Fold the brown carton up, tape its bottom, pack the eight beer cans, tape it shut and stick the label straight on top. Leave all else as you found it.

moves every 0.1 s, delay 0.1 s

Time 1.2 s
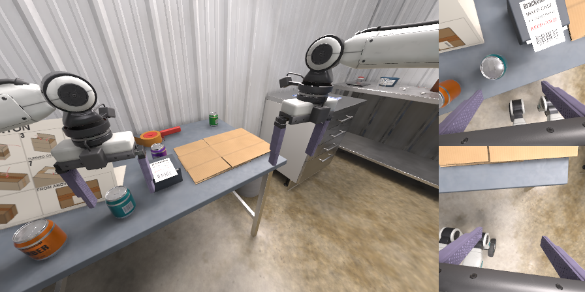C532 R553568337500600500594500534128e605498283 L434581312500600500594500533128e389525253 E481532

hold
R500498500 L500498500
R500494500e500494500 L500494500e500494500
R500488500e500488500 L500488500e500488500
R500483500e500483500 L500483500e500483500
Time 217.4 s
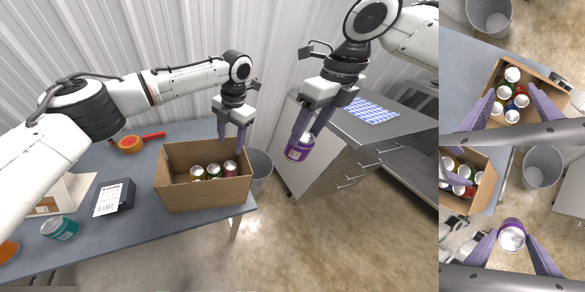C546 R551573324500600500586500551065e609526281 L504591340500600500573500431072e440531299 E500546

R440499499500476500500e462493527 L443491478500483500500
R440499499500476500500e458495526 L437500475499481500500
R440499499500476500500e456496523 L437502475498480500500
R442500499501477501500e455496520 L438502475499480500500
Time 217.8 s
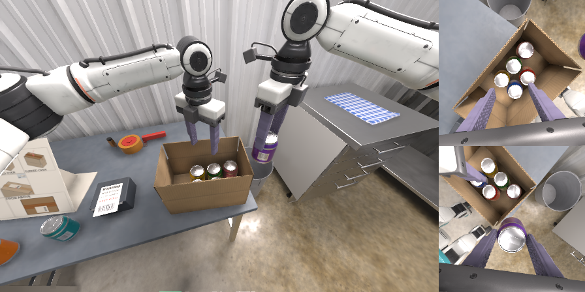C546 R525573324501600499562500578065e590523292 L479588330501600501589500454072e412531295 E500546

R447501499501479501500e457498516 L437502474499480501500
R467500499500487501500e472499509 L437502474498480501500
R489500499500495500500 L437502474498480500500
L438501475499480500500e449502455
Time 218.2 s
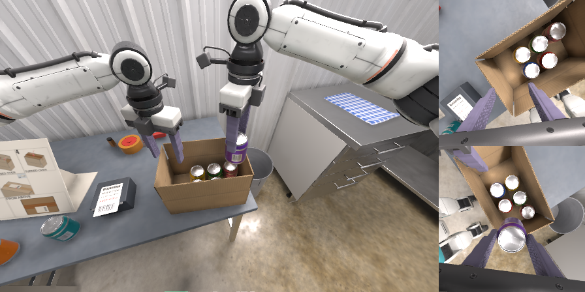C546 R510573323500600500545500590065e578523297 L451589318501600501598500482072e387532280 E500546

R501499500 L438501475499481500500e456500452
L438502475499481500500
L437502475499480501500
L437500475499480501500
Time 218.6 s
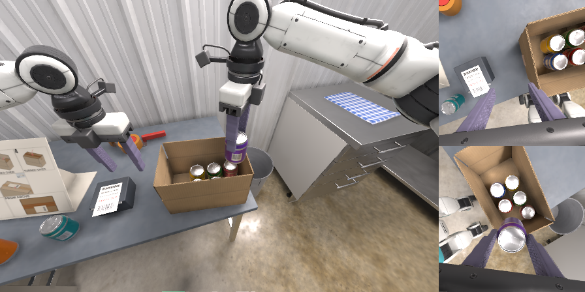C546 R510573323500600500545500590065e578522297 L424588308501600501599499511072e369532257 E500546

L438500475499481501500
L438501476499481500500
L438501476499481500500
L438500475499481501500
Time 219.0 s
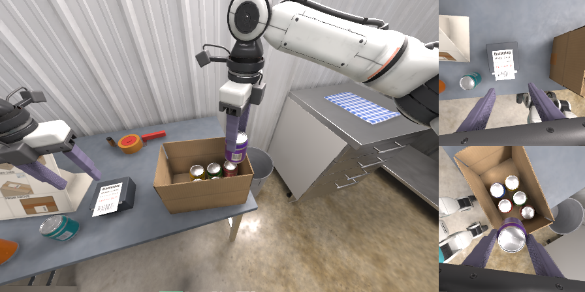C546 R510573323500600500545500589065e578523297 L397588297501600500592499539072e361535232 E500546

L438500475499481501500
L439502476500481501500
L442507478500481501500
L458527484500487501500
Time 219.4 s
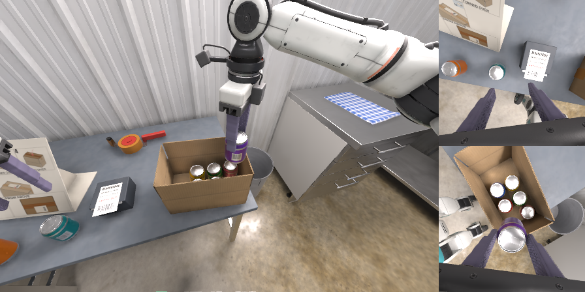C546 R510573323500600500545500589065e578523297 L371590286501600500577499564072e361536213 E500546

L477550491500493501500
L491562496
L498561499500499500500
L500538500
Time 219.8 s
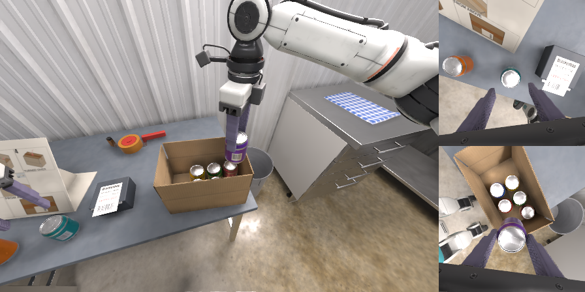C546 R510573323500600500545500589065e578523297 L364614283501600500572500569072e362535209 E500546

L501513500
hold
hold
hold
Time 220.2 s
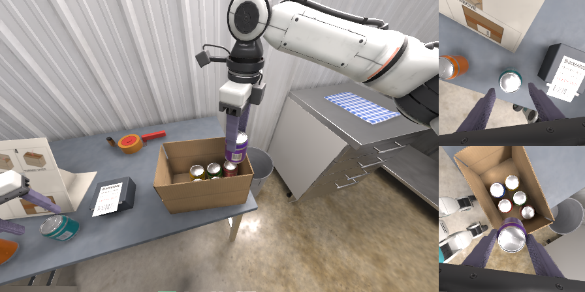C546 R510573323500600500545500589065e578523297 L365617283500600500572500569072e362535210 E500546

hold
L500499501
hold
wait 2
R499525500 L498514499500500500518
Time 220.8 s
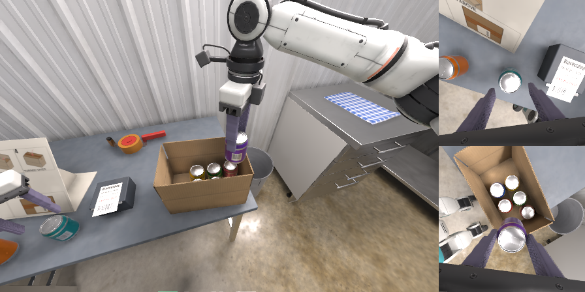C546 R510573323500600500545500589065e578523297 L365617284500600500572500569072e362535210 E500546

R498550501e506524502 L496527499
R500562500e507528502 L496527500e499503506
R501559500e506528500 L498520500e499504505
R502551498e505526499 L500517500e499502506
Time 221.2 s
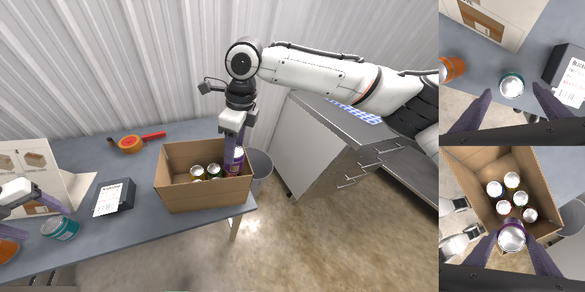C546 R510594323500600500545500589065e580535297 L363627283501600500572500569090e361536212 E500546

R502541497e504521498 L500517499e499502505
R503536497e504517498 L500510500
R504535496 L500503500
R504532497
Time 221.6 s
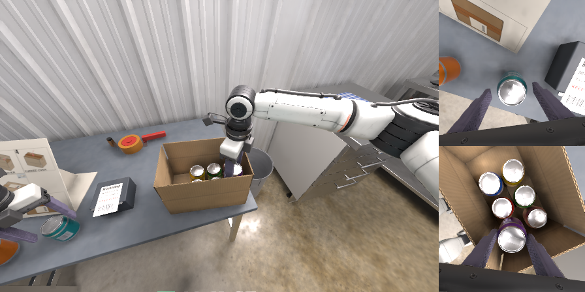C546 R511615322500600500545500589065e582543297 L363633283500600500572500569090e361537214 E500546

R503530498
R501527500
R500524500
R499514499
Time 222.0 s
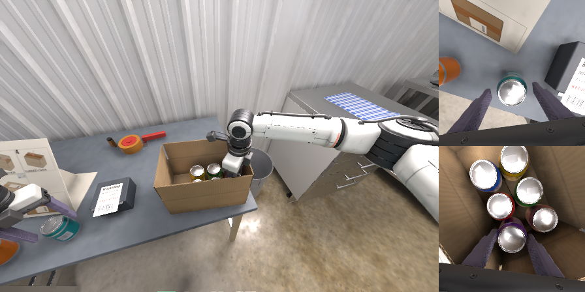C546 R512628322501600500545500589065e581550296 L363633283500600500572500569090e361537214 E500546

R500504500
hold
hold
R500499500500500501510 L500500500500500500468
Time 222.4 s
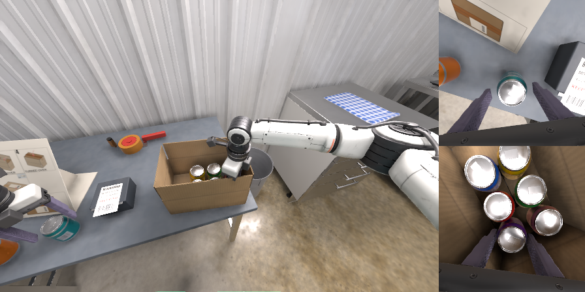C546 R512629322500600500545500589065e581551296 L363633283500600500572500569090e361537214 E500546

R500500500500500500507
hold
hold
hold
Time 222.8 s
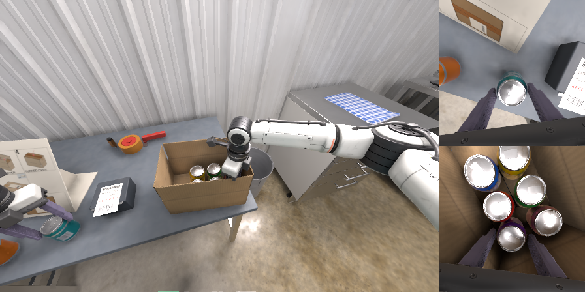C546 R512629322500600500545500589074e581551296 L363633283500600500572500569065e361537214 E500546

hold
hold
hold
R500485500 L500485500500500500490
R500460500 L500458500
